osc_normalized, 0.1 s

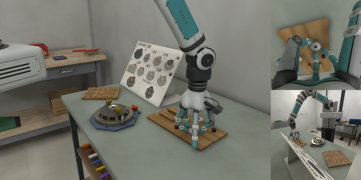R 511 -369 36, 0 0 -100, -4 100 0, 40, tips 0 -28 146, 113 -36 129, 16 23 146, -16 22 147, -113 -37 129. Base. Camera -108 -552 433, 76 53 -37, 56 -83 -3

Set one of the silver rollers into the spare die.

[0.000, 0.000, -0.014, 0.000, 0.000, 0.000, 0.49, 0.000, 0.000, 0.000, 0.000, 0.000, 0.000, 0.000, 0.000, 0.000, 0.000, 0.000, 0.000, 0.000, 0.000, 0.000, 0.000, 0.000, 0.000]
